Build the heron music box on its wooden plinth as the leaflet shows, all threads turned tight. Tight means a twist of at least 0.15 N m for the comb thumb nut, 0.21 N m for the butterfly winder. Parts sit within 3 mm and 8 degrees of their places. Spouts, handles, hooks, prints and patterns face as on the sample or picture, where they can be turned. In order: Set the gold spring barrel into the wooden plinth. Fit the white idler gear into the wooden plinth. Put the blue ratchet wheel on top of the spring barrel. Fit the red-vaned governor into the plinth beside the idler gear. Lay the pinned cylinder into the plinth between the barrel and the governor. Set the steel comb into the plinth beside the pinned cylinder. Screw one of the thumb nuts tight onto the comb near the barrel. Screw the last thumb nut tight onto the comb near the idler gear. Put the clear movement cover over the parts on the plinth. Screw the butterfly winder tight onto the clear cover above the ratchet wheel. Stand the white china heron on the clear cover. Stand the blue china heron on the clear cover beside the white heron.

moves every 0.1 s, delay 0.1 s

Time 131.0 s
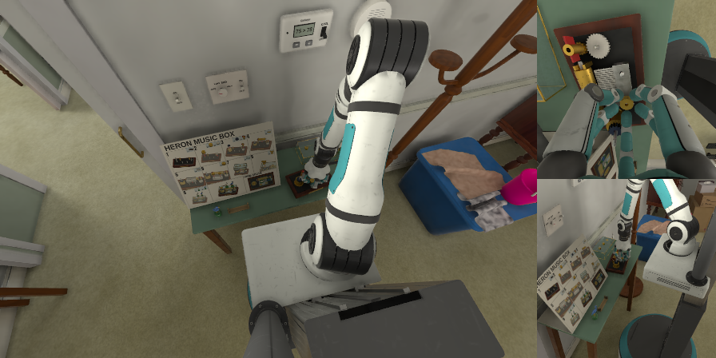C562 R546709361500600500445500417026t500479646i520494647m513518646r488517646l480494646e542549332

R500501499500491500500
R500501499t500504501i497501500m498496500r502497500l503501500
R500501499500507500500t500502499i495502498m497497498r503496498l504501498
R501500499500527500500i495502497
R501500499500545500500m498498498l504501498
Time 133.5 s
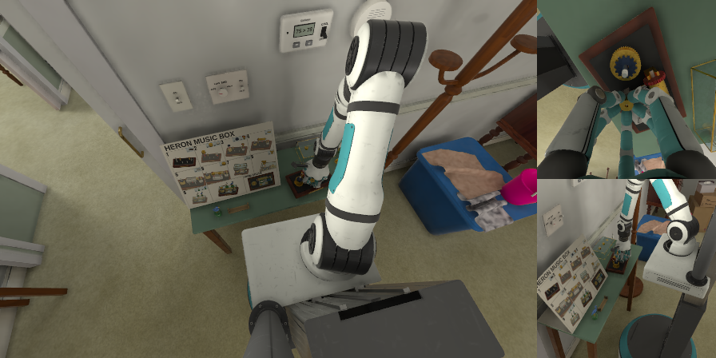C562 R546710361500600500591500542018t500483646i516494646m510514646r490514646l484495646e542550333

R501499499500553500500
R500499499500554500500
R500499499501554500500r502497498
R501499499501553500500m499498499
R501499499500553500500
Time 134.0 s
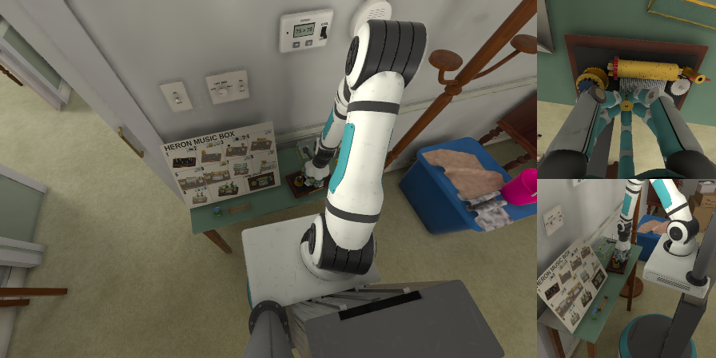C562 R546710361500600500584500446018t500483646i516494646m510514646r490514646l484495646e542550333

R500499500500553500500
R500499500500551500500
R501499499500535500500
R501499499500515500500l504500498
Ri497501499m499499500l503500499
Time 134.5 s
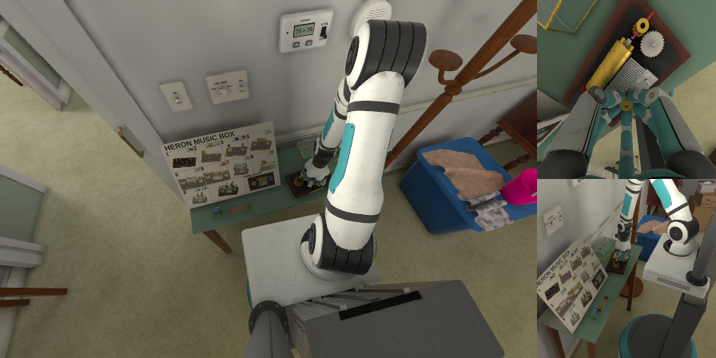C562 R546710361500600500512500401018t500483646i516494646m511513646r490514646l484495646e542550333

hold
Rt500501499r501497499
R500498499i499501499m500500499r500499499l501500499
R500497499t500499500i500500499r500501500l500500499
R501497499i501500500l499500500
R501497499500498500500t500499500m501501500r500501500
